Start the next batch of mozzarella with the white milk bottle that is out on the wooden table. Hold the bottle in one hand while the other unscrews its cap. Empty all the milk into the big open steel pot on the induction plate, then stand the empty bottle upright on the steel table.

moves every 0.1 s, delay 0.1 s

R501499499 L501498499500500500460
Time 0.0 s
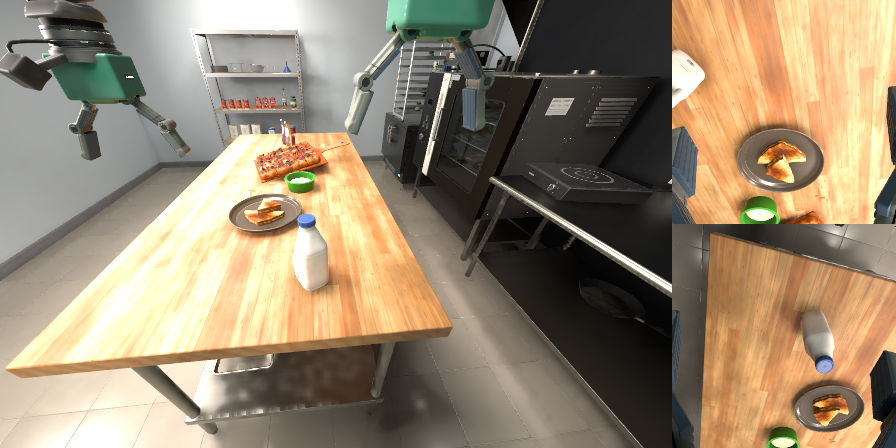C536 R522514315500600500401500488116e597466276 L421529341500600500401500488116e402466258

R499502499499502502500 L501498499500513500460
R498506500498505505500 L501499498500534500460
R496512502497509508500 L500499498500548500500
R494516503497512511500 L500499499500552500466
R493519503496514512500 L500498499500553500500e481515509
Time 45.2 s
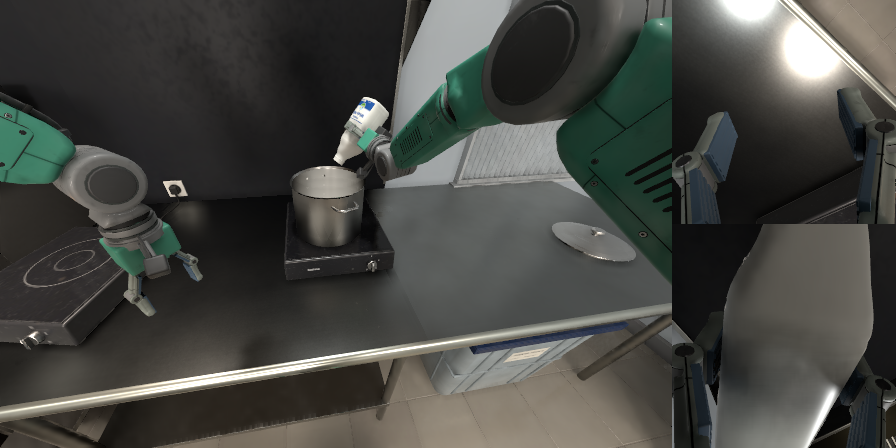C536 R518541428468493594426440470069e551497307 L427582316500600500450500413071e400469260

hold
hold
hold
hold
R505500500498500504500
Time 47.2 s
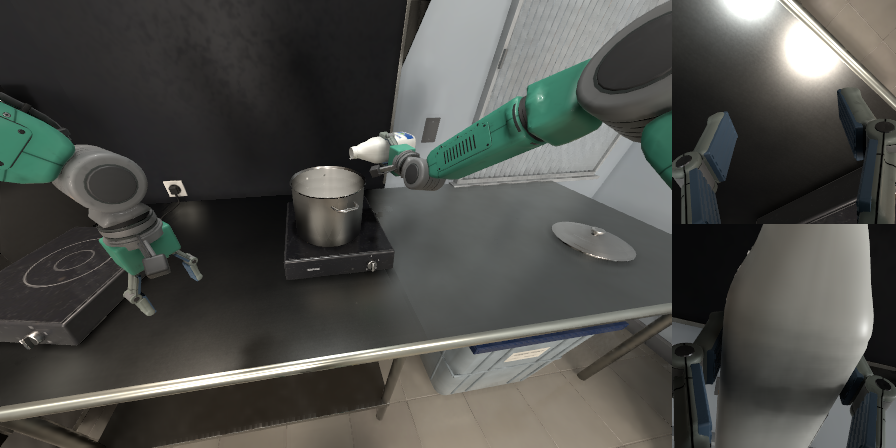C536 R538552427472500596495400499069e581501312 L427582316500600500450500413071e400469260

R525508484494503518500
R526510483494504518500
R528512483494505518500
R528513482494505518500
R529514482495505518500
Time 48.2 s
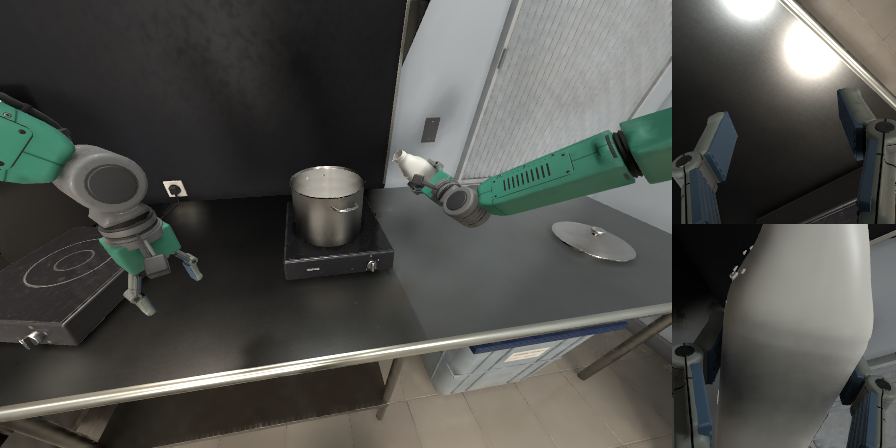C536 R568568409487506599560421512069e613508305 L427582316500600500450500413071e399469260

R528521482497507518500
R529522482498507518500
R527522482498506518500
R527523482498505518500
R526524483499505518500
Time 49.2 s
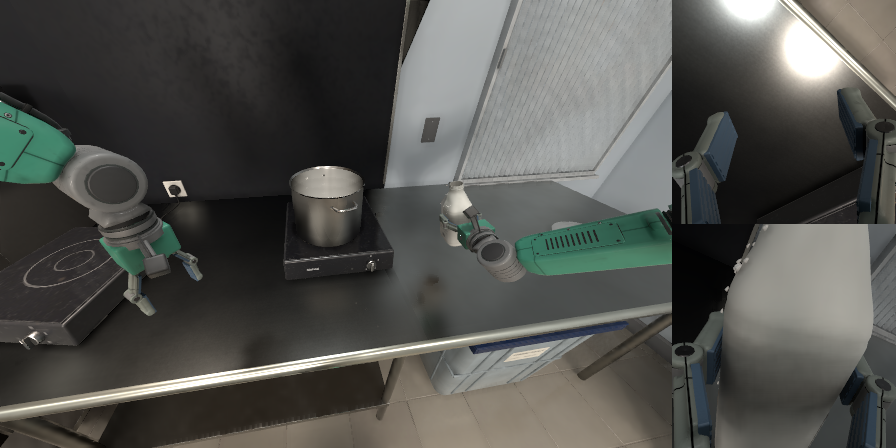C536 R594594393501509600597477501069e636530294 L427582316500600500450500413071e399469261

R517533488500502517500
R514535490500501514500
R511536492500500508500
R507533494500500503500
R504527496
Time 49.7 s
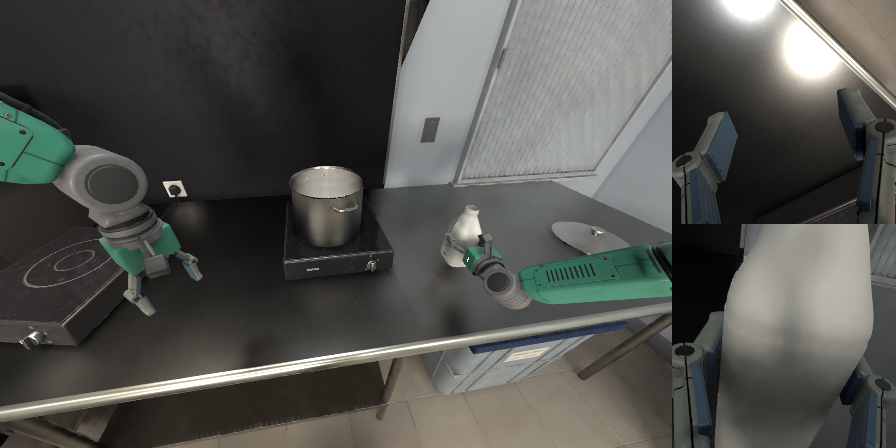C536 R602613388501509600600500499069e639542292 L427582316500600500450500413071e399469261

R501520497
R499510498
hold
hold
hold
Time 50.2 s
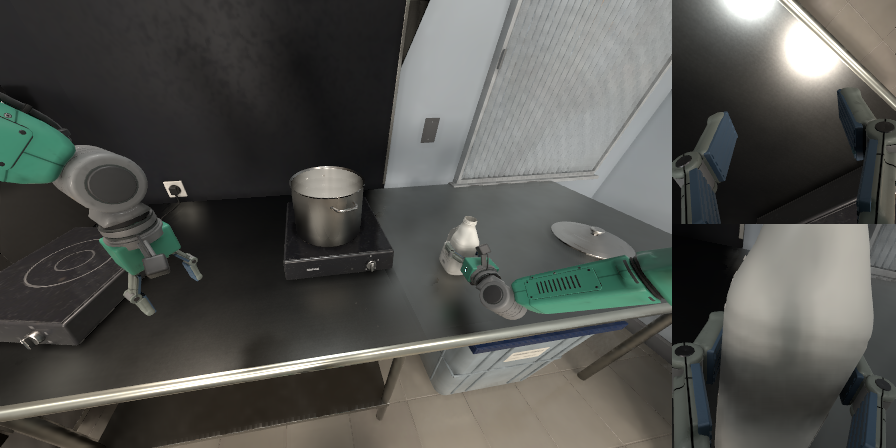C536 R603620388502508600600499498069e636548295 L427582316500600500450500413071e399469261

R500501499499500501540
R500500499499500501540
R499500499499500500540
R499499499499500500540
R499497499499500500539
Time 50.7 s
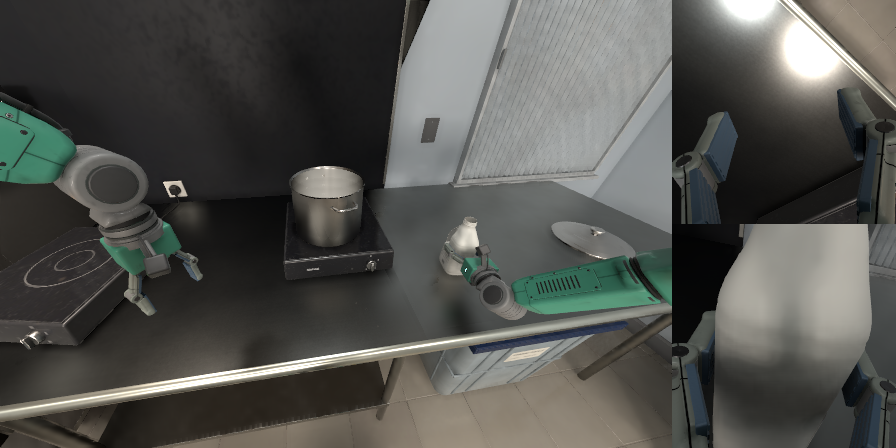C536 R603620388502508600600499498087e636548295 L427582316500600500450500413071e399469261

R500495497
R499496489
R499497478
R499494462
R499489450
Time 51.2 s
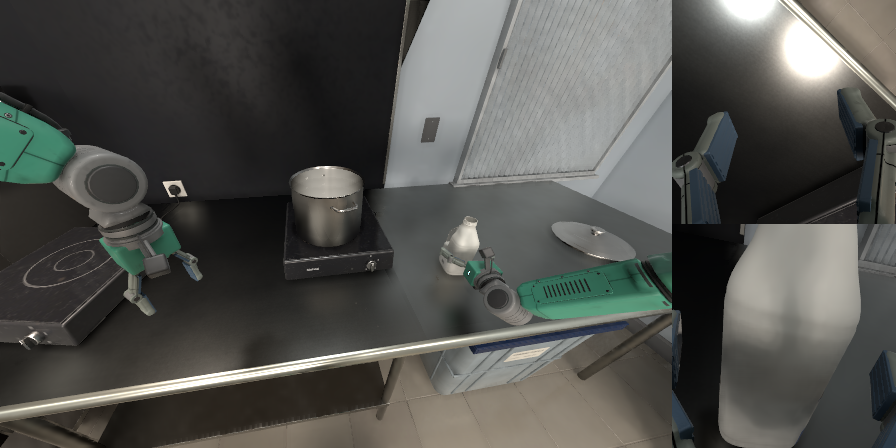C536 R603620382502509600600500498116e638547293 L427582316500600500450500413071e399469260

R499482444
R499477446
R498473455
R498473466
R499481480
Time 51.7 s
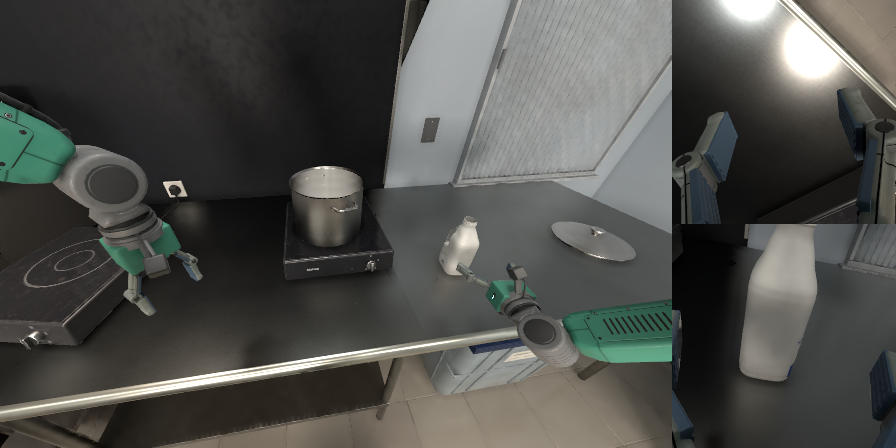C536 R602610357502509600600500498116e651544276 L427582316500600500450500413071e399469261

hold
hold
hold
hold
R499498499
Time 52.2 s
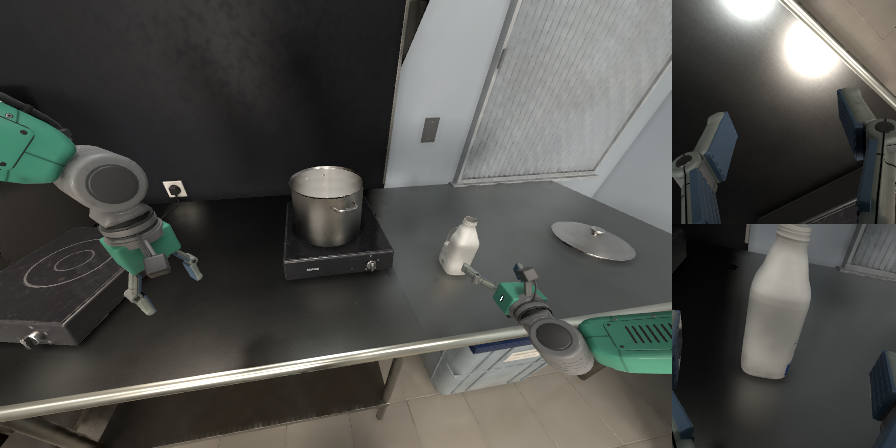C536 R602607354502509600600500498116e654543270 L426582316500600500450500413071e399469261

R499499500
hold
hold
hold
hold
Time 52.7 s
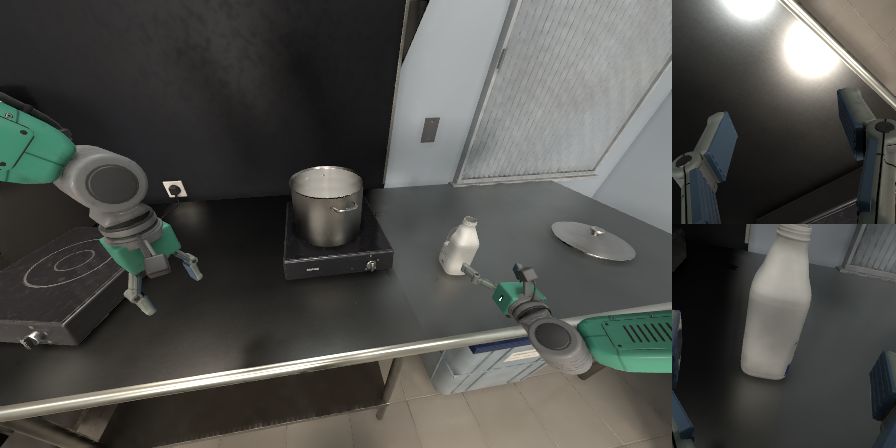C536 R602608354502509600600500498116e654543270 L427582316500600500450500413071e399469261

hold
hold
hold
hold
hold
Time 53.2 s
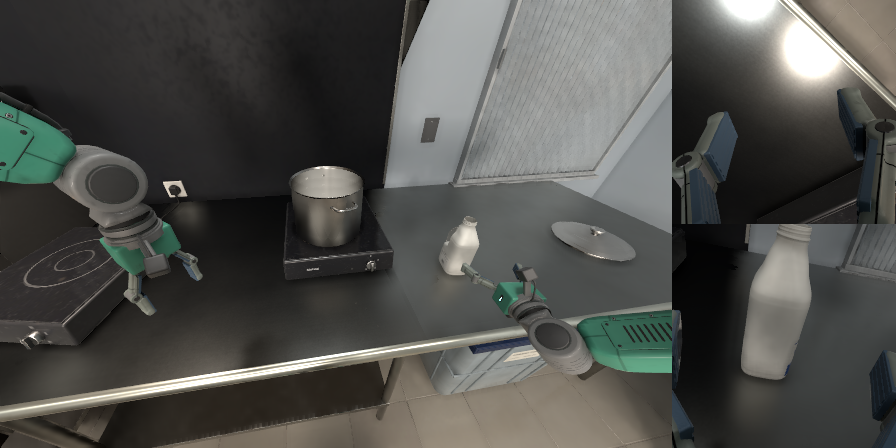C536 R602608354502509600600500498116e654543270 L427582316500600500450500413071e399469261

hold
hold
hold
hold
hold
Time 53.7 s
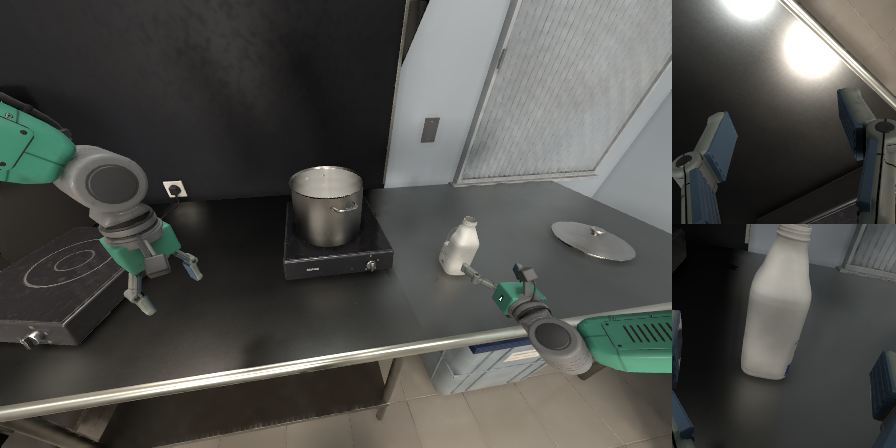C536 R602608354502509600600500498116e654543270 L427582316500600500450500413071e399469261

hold
hold
hold
hold
hold
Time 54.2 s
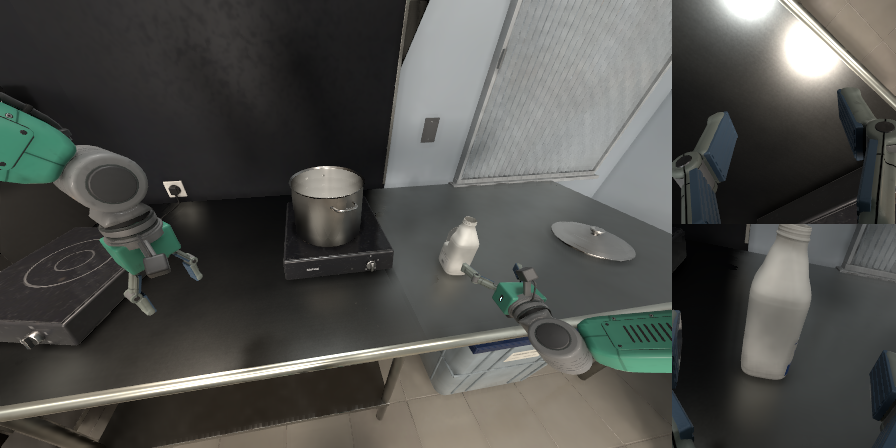C536 R602608354502509600600500498116e654543270 L427582316500600500450500413071e399469261

done
